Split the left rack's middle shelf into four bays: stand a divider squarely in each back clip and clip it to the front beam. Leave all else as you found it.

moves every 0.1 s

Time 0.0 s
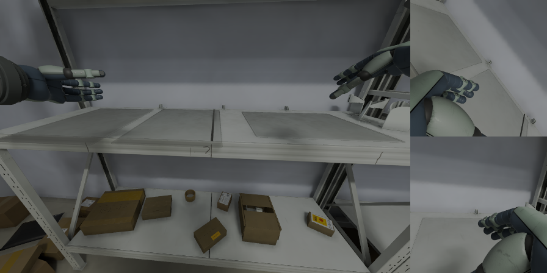C525 R572510329459567562563472572080t513490603i518589604m503590605r489590602e535517247 L439508332573502569566468432080t513510603i518411604m503411605r489410602e390541246 E498524

R501500499 L501499499
R501499499 L501498499
R501496499e500496501 L501496499e500496500
R501492499e500492500 L501492499e500492500
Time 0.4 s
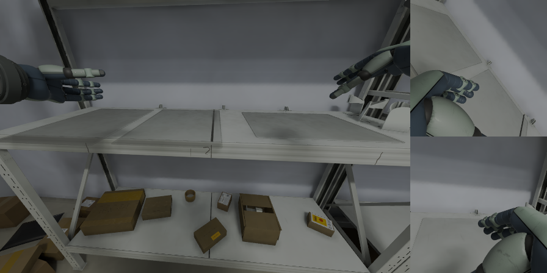C525 R572510329459567562563472572080t513490603i518589604m503590605r489590602e535517247 L440508332573502569566468432080t513510603i518411604m503411605r489410602e391541246 E498524

R501488498e499488500 L501488498e499489501
R501484498e499485501 L501484498e500485501
R501481499e500481501 L501481499e500481500
R501478499e501479500 L501477499e501479500
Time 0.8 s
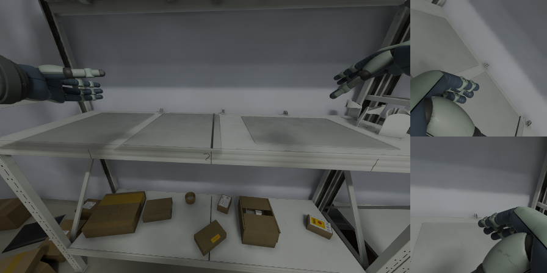C525 R572509329459567562563472572080t513490603i518589604m503590605r489590602e535518247 L440508332573502569566468432080t513510603i518411604m503411605r489410602e391542246 E498524

R501475499e503478500 L501474499e502477501
R501473499e504478500 L501473499e503476501
R501476499e502479500 L501476499e501478500
R501480498e499480501 L501480499e499480500
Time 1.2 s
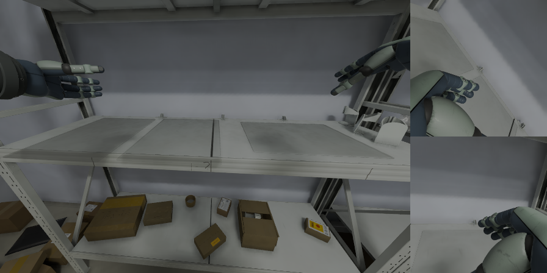C525 R572508329459567562563472572080t513490603i518589604m503590605r489590602e536517246 L440506332573502569566468432080t513510603i518411604m503411605r489410602e391540246 E498524

R501480498e499480501 L500480499e499480500
R501479499e500479501 L500479499e500480500
R501479499e500479500 L501478498e500479501
R501478499e500479500 L501478498e500479501
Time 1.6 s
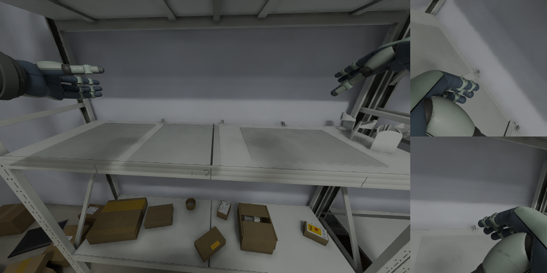C525 R572508329459567562563472572080t513490603i518589604m503590605r489590602e536517246 L440506332573502569566468432080t513510603i518411604m503411605r489410602e391541246 E498524

R501477499e501479500 L501477499e501479500
R501479499e500480501 L501478499e500479500
R501480498e499480501 L501480499e499480501
R501479498e500479501 L501479499e500480501
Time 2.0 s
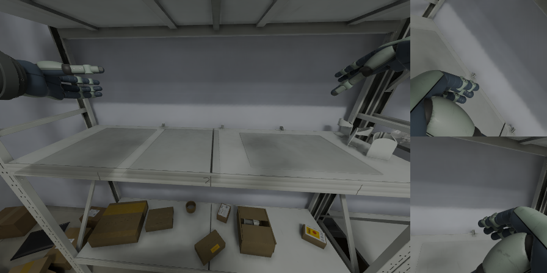C525 R572508329459567562563472572080t513490603i518589604m503590605r489590602e536517246 L439506332573502569566468432080t513510603i518411604m503411605r489410602e391541246 E498524

R501479499e500479500 L501478499e500479500
R501480499e499479501 L501479498e499480500
R501479498e499479501 L501479498e500480500
R501479499e500480501 L500479499e500480500
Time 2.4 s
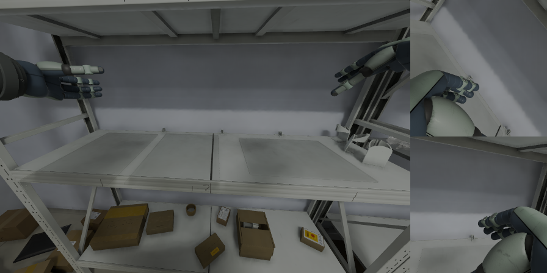C525 R572508329459567562563472572080t513490603i518589604m503590605r489590602e536517246 L439506332573502569566468432080t513510603i518411604m503411605r489410602e391541246 E498524

R501480499e500480500 L501479499e500480501
R501479499e500480500 L501478498e500480501
R501479498e499480501 L501479498e500480500
R501479498e500480501 L501479499e500480500
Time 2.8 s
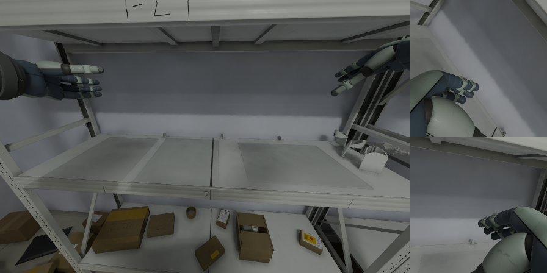C525 R572508329459567562563472572080t513490603i518589604m503590605r489590602e536517246 L439506332573502569566468432080t513510603i518411604m503411605r489410602e391541246 E498524

R501479499e500480500 L501478499e500479501
R501478499e500479500 L501478499e500479501
R501479498e499479501 L501479498e500479500
R501479498e500479501 L501479498e500479500
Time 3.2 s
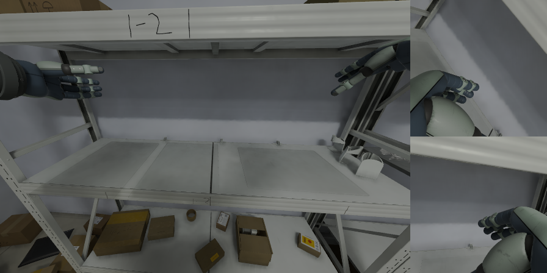C525 R572508329459567562563472572080t513490603i518589604m503590605r489590602e536517246 L439506332573502569566468432080t513510603i518411604m503411605r489410602e391541246 E498524

R501479499e500479501 L501478498e500479500
R501479499e500479501 L501478499e500479501
R501479499e500479501 L501479499e500479501
R501479498e500479500 L501479499e500479501
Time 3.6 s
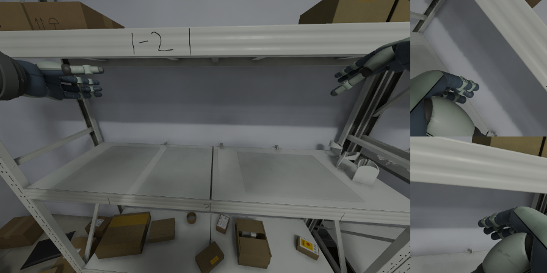C525 R572508329459567562563472572080t513490603i518589604m503590605r489590602e536517246 L439506332573502569566468432080t513510603i518411604m503411605r489410602e391541246 E498524

R501479498e500479500 L501478498e500479500
R501480498e499480501 L501480498e499480500
R501483499e497481502 L502484498e498483501
R501488499e496484502 L501488499e497486501
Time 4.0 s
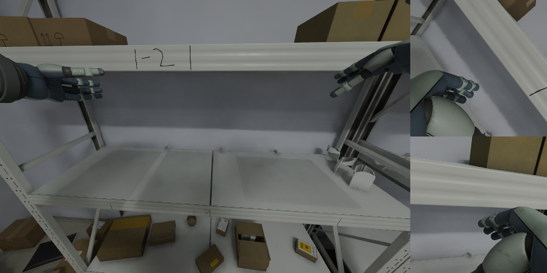C525 R572509329459567562563472572080t513490603i518589604m503590605r489590602e536517246 L440508332573502569566468432080t513510603i518411604m503411605r489410602e391541246 E498524

R501492499e498490501 L501491499e499491501
Re500496501 L501495499e500496500
hold
hold
hold
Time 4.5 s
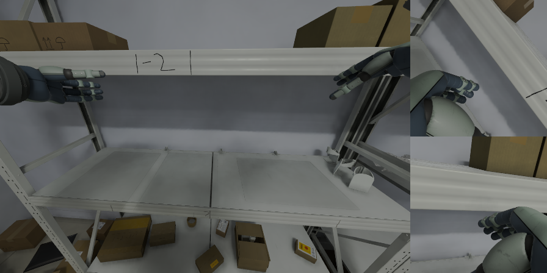C525 R572510329459567562563472572080t513490603i518589604m503590605r489590602e535517247 L440508332573502569566468432080t513510603i518411604m503411605r489410602e390541245 E498524

E490506
E466521
E433541
E401561
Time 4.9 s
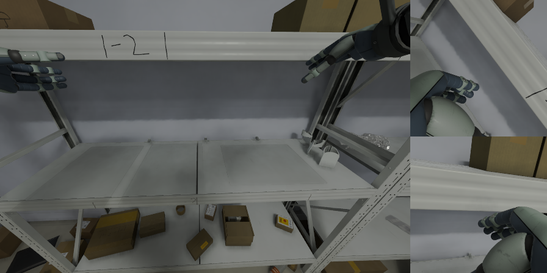C531 R553507340449567554550472582080t513490603i518589604m503590605r489590602e531514253 L423506320560502580576468444080t513510603i518411604m503411605r489410602e389538227 E488530

E379574
E374577
E386569
E414552
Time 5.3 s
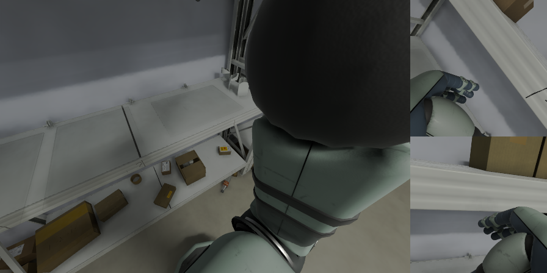C549 R490500354429567522503472596080t513490603i518589604m503590605r489590602e514507267 L386498273513502599594468489080t513510603i518411604m503411605r489410602e403531175 E458548

E449531
hold
hold
hold
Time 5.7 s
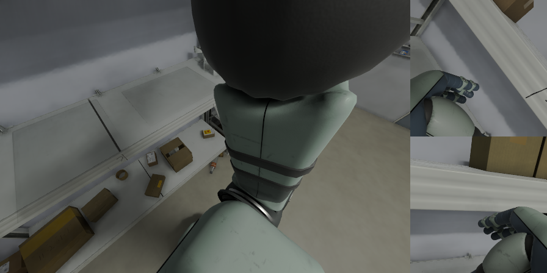C553 R475499353427567513491472596080t513490603i518589604m503590605r489590602e509505270 L382497259500502600595468500080t513510603i518411604m503411605r489410602e410529164 E451553

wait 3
E503500
E518500
E544500
E575500
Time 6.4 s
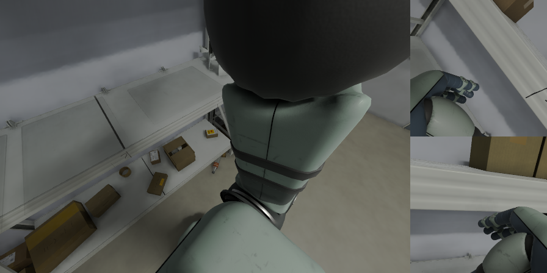C553 R483499354428567517497472596080t513490603i518589604m503590605r489590602e512505269 L384497267507502600595468494080t513510603i518411604m503411605r489410602e406529170 E455553

E605500
E631500
E649500
E659500
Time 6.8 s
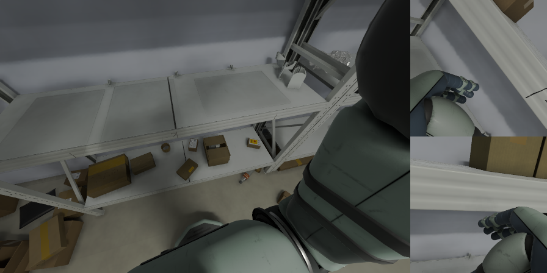C553 R546499346445567550544472585080t513490603i518589604m503590605r489590602e529505257 L417497318555502584580468449080t513510603i518411604m503411605r489410602e389529223 E484553

E658500
R501499498 E649500
E632500
E607500
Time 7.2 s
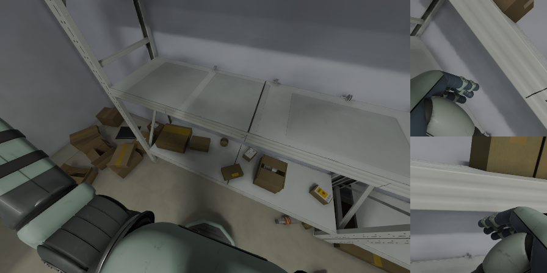C553 R607498293488567573587472540080t513490603i518589604m503590605r489590602e540505232 L488497349594502533532468411080t513510603i518411604m503411605r489410602e408529291 E522553

E576500
hold
hold
hold
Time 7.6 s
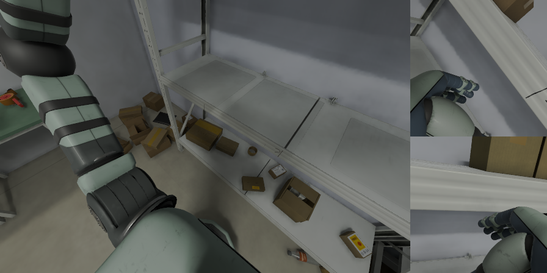C553 R620498263507567574595472517080t513490603i518589604m503590605r489590602e540505222 L519497348600502508508468406080t513510603i518411604m503411605r489410602e427529312 E537553

hold
hold
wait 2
E496499
E477493
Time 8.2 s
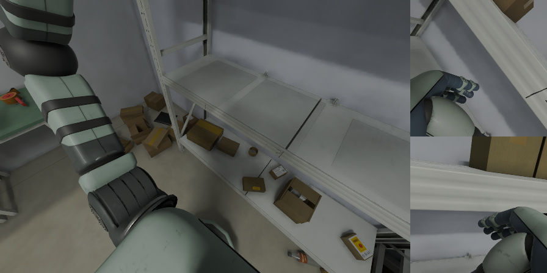C553 R620498263507567574595472517080t513490603i518589604m503590605r489590602e540505222 L519497348600502508508468406080t513510603i518411604m503411605r489410602e426529312 E536553

E446483
E412472
E388464
E379461
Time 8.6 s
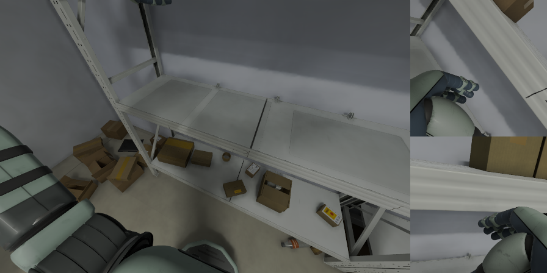C546 R599501303479567571582472550080t513490603i518589604m503590605r489590602e539508236 L474499346590502543542468415080t513510603i518411604m503411605r489410602e402532279 E515546

E388464
E414472
E449484
hold
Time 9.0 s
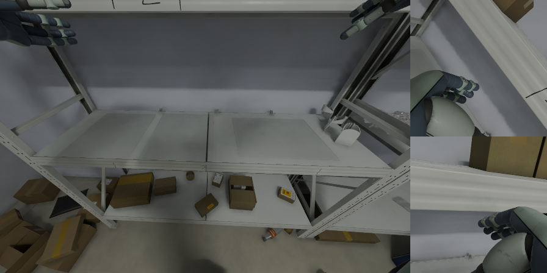C540 R567504333456567560560472575080t513490603i518589604m503590605r489590602e534510249 L435502330569502572569468435080t513510603i518411604m503411605r489410602e390534241 E495539

hold
hold
hold
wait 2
R500510498498497499500 L500504501502503504500
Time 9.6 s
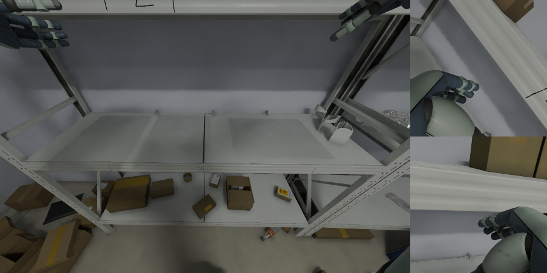C539 R565504334455567559558472576080t513490603i518589604m503590605r489590602e534511249 L433502329568502573570468436080t513510603i518411604m503411605r489410602e390534240 E494539

R499522498496495498500 L500508504503507509500
R498531498495493498500e498501502 L499512508504509511500
R497535498494492497500e500500501 L498514509505510513500
R497537497493491497500e502500501 L498514509506511514500
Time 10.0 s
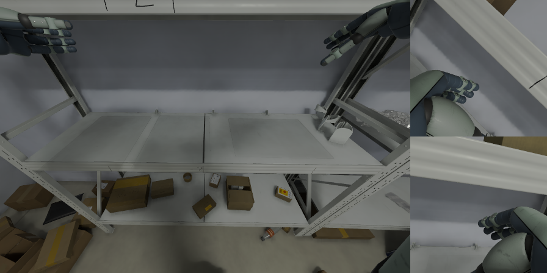C539 R564516333452572550550476583080t513490603i518589604m503590605r489590602e533511250 L433507332576509565565483426080t513510603i518411604m503411605r489410602e385540240 E494539

R497537497493491497500e503499502 L499512508506511514500
R498537496494491498500e504499502 L500511508506511514500
R498537496494490498500e506499502 L500511508505511514500
R498537497494490498500e508499503 L499511509505511513500
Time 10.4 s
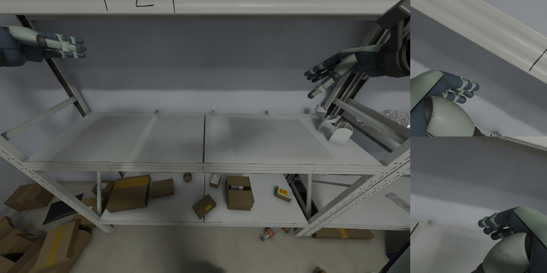C539 R562533332449578535536483592080t513490603i518589604m503590605r489590602e535511251 L432513335582521552553502415080t513510603i518411604m503411605r489410602e382546242 E494539

R498537497495490498500e509499503 L500511509505511513500
R497538497495490499500e510499504 L500511509506510514500
R496537497495490499500e511499505 L500510509506510514500
R497537496496490499500e512499507 L500509508505511514500
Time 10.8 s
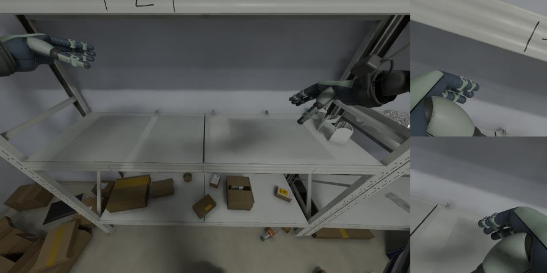C539 R560549331446582521522489597080t513490603i518589604m503590605r489590602e539510252 L431519340584534541537518409080t513510603i518411604m503411605r489410602e382548244 E494539

R497537496496490499500e515499507 L501510508505511514500
R496537496497490500500 L501510509505511514500
R496537496497489500500 L500510509505511514500
R496538496497489500500 L500509509506511513500
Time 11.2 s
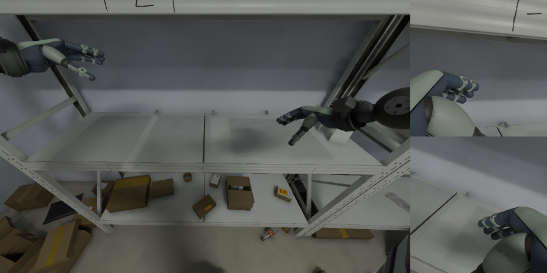C539 R558565329444582508506494600080t513490603i518589604m503590605r489590602e545510256 L431524343581549530516531406080t513510603i518411604m503411605r489410602e384547248 E494539

R496538496498490500500e519503513 L501510509506511513500
R495537495499490501500e521504513 L501510508505510514500
R495536494499490501500 L501510507505510514500
R496537495500490501500 L501509507505511514500
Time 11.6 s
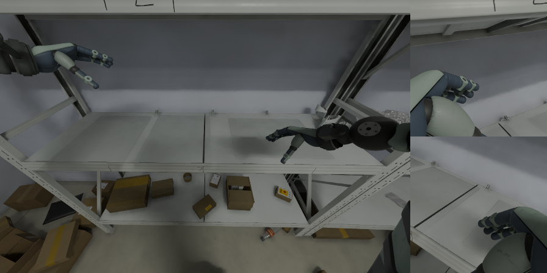C539 R555582327443582498490496599080t513490603i518589604m503590605r489590602e553512263 L431529347574563522494539408080t513510603i518411604m503411605r489410602e387544252 E494539

R495537496501491501500e521510522 L501511509505511514500
R494538495501491502500e525511518 L501511509506511514500
R494537494501491502500e524514520 L501512508506511514500
R494537494502491501500 L501512507505510513500
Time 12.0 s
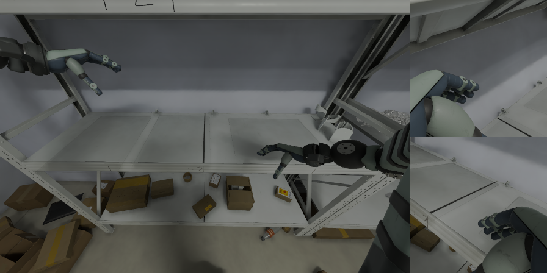C539 R552598325441580491477494597080t513490603i518589604m503590605r489590602e562517271 L430535351563576516470543415080t513510603i518411604m503411605r489410602e393540258 E494539

R494537494503492501500e523518522 L501512508505510513500
R494537494504493501500e527520519 L501514508505511514500
R494536493505493501500e524523520 L501515508505511514500
R493536493506494501500 L501515508505511514500
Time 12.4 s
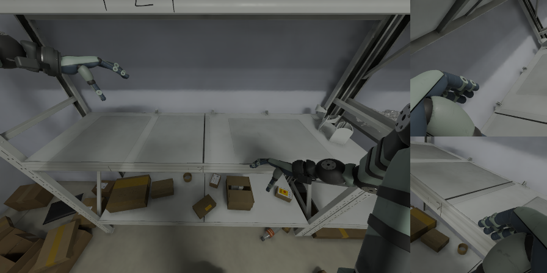C539 R549614322441580489466488593080t513490603i518589604m503590605r489590602e573526280 L430541355549586513448541425080t513510603i518411604m503411605r489410602e400537264 E494539

R493537493506494501500 L501515508505510514500
R493537493506495500500e525530517 L501517507505510514500
R493536493507495499500e526530513 L500518507505511513500
R493536492508496498500e520533515 L500519506506511513500
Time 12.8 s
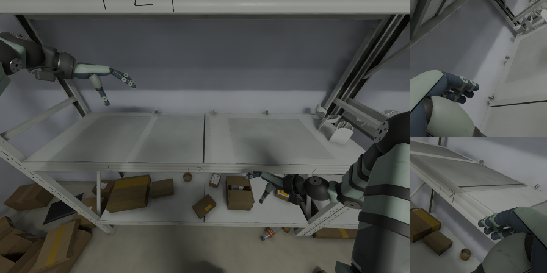C539 R546630320441581492459479589080t513490603i518589604m503590605r489590602e583538287 L429549359532594513429533438080t513510603i518411604m503411605r489410602e407536270 E494539

R493537492509497498500e514537518 L501520507506511514500
R492536492509497497500 L501521507505511514500
R492536493509497496500 L500522508505510513500
R492536493509497496500 L500524507505510513500
